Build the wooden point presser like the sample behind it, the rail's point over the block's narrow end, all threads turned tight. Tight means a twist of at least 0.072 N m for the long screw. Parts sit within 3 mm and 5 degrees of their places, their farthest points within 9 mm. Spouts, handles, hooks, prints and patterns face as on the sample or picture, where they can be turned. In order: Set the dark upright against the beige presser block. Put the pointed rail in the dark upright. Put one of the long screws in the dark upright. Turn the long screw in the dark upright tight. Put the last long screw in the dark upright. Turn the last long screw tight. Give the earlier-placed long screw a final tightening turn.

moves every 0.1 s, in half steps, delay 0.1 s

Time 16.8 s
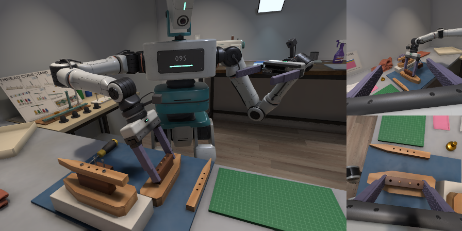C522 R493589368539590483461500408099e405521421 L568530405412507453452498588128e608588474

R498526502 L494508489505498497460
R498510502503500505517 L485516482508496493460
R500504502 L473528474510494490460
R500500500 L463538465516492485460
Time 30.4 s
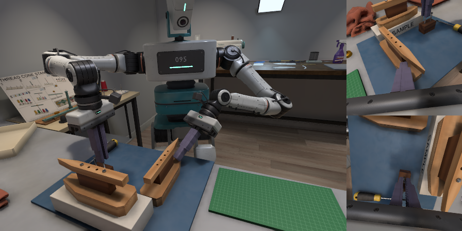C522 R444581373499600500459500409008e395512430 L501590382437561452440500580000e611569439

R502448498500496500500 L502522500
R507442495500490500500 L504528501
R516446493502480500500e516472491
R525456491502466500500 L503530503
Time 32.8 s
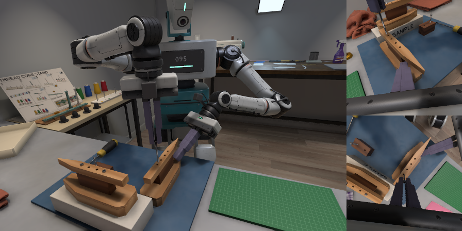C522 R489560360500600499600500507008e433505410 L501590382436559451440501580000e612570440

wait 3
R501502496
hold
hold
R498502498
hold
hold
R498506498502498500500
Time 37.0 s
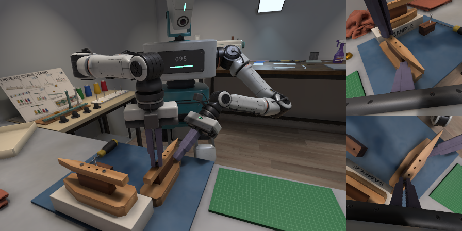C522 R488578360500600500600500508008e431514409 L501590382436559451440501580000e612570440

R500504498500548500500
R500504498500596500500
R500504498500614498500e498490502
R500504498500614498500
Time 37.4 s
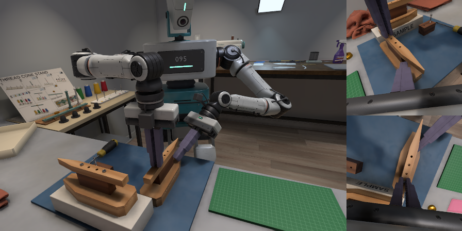C522 R488578360500600500588500453008e431512409 L501590382436559451440501580000e612570440

R500504498500614500500
R500504498500614500500
R500504498500614500500
R500504498500614498500
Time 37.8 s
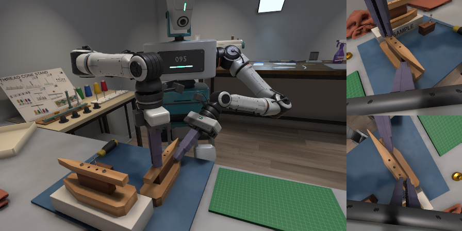C522 R488578360500600500522500402008e431511409 L501590382436559451440501580000e612570440

R500504498500616498500
R500504498500616500500
R500504498500614500500
R500504498500614500500
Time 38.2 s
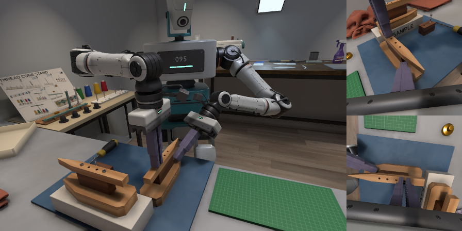C522 R488578360500600499439500420008e431511409 L501590382436559451440501580000e612570440

R500504498500614500500e502486502
R500504498500614500500
R498504498500614500500
R498506498500614500500
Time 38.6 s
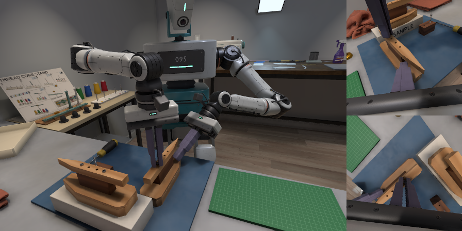C522 R488578360500600499400500494008e431508409 L501590382436559451440501580000e612570440

R498506498500614500500
R498506498500614500500
R498506498500614500500
R498506498500614500500
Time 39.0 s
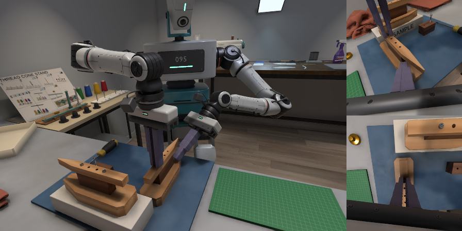C522 R488578360500600499423500564008e432507409 L501590382436559451440501580000e612570440

R498506498500614500500
R498506498500614500500
R498506498500614500500e506486501
R498506498502606500510
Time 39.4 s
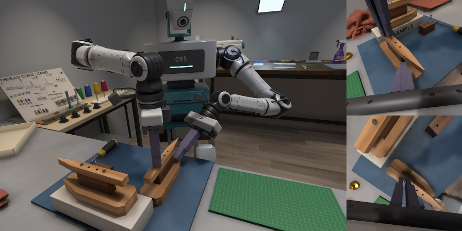C522 R488578360500600499510501599008e433505410 L501590382436559451440501580000e612570440

R498506498502568500508
R498506498500528500500
hold
R498504498500494500500
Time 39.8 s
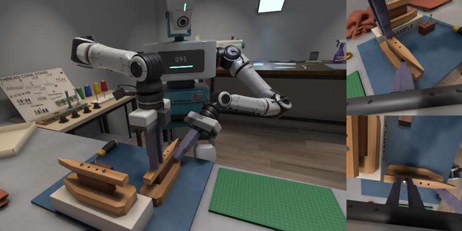C522 R488578360500600500541500591016e433504410 L501590382436559451440501580000e612570440

R498504498500452500500
R498504498500406500500
R500504498500384502500
R500504498500380502500
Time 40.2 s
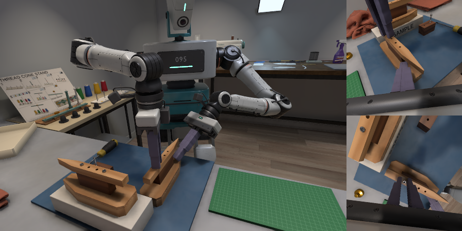C522 R488578360500600500495500600016e432505410 L501590382436559451440501580000e612570440

R500504498502382500500
R498504498502382500500
R498504500500382500500
R500504500500382500500
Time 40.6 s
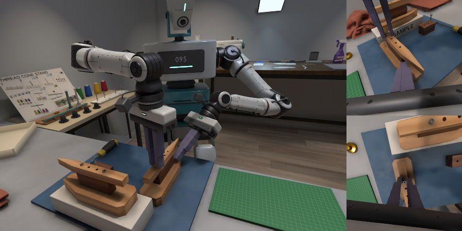C522 R488578359500600500419500559016e432507409 L501590381436559451440501580000e612570440

R500504500500382500500
R500502498500382500500
R500502498502382500500e500504500
R500502498502382500500
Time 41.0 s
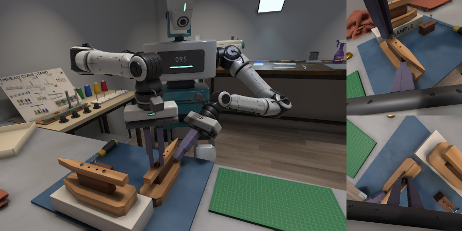C522 R488578360501600500407500463016e431510409 L501590382436559451440501580000e612570440

R500502498500382500500
R498502498500382500500
R498502498500382500500
R500502498500382500500
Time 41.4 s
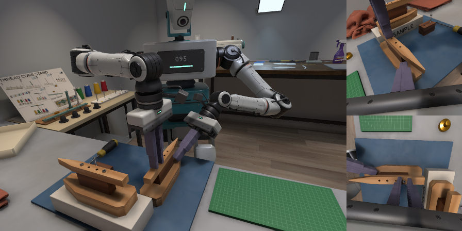C522 R488578360500600500460500408016e431511409 L501590382436559451440501580000e612570440

R500502498500382500500
R500502498500382500500
R500500498500382500500
R498500498502382500500
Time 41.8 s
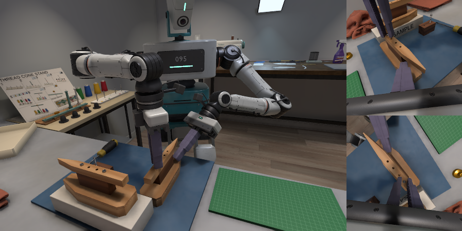C522 R488578360500600500556500417016e431513409 L501590381436559451440501580000e612570440

R498502498502382500500
R500502498500382500500e502496500
R500502500500382500500
R500500498500382500500
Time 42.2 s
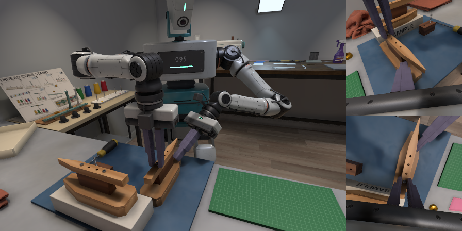C522 R488578360500600500598500481016e431513409 L501590381436559451440501580000e612570440

R500502498502382500500
R500502498500390500484
R500502498500432500500
R498502498500474500500
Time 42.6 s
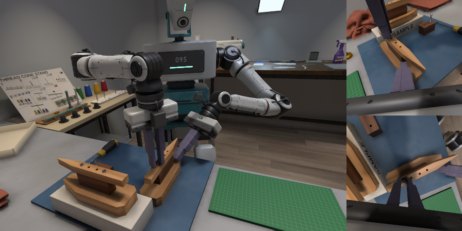C522 R488578360500600500579500561008e431514409 L501590382436559451440501580000e612570440

hold
hold
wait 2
R500502498500550500500
R500502498500600500500
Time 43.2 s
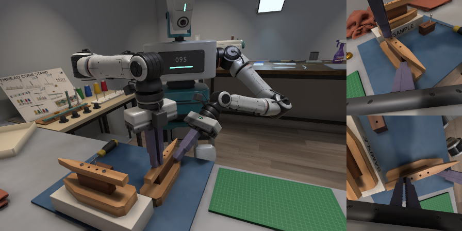C522 R488578360500600500581500559008e431514409 L501590382436559451440501580000e612570440

R500502498500616500500
R500502498500616500500
R500502498500618500500
R500502498500618500500e500492500
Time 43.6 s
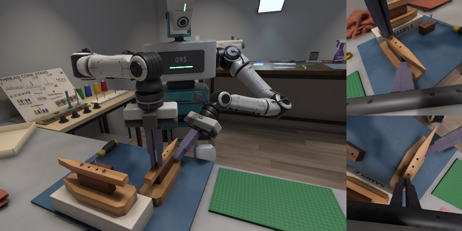C522 R488578360500600500599500487008e431514409 L501590382436559451440501580000e612570440

R500502498500618500500
R500502498500618500500
R500502498500616500500
R500502498500616500500
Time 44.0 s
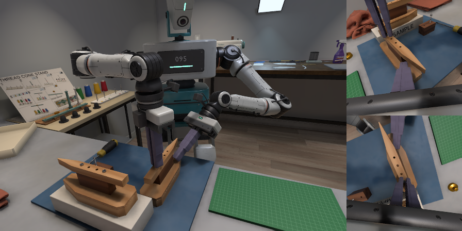C522 R488578360500600500552500415008e431512409 L501590381436559451440501580000e612570440

R500502498500618500500e500490502
R500502498500618500500
R500502498500618500500
R498502498500618500500
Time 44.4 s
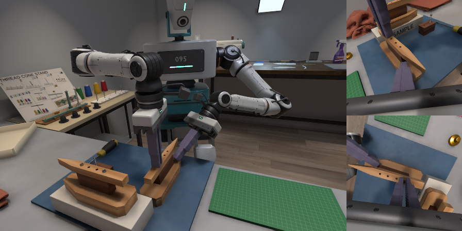C522 R488578360500600500456500410008e431510409 L501590382436559451440501580000e612570440

R498502498500618500500
R498502498500618500500
R500502498500616500500
R500502498500616500500e502486502
